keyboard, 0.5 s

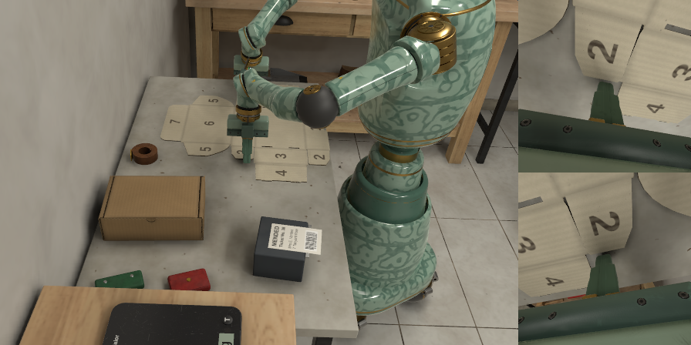R 11 888 1551, 1 97 22, -100 0 2, 0. L 6 888 1160, 0 97 -23, 100 -1 -2, 0. Base. Camera 911, 3 63 78, 100 -5 0

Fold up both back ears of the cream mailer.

R> a1 f3 s8 k3 j1 L> a1 f7 w7 i3
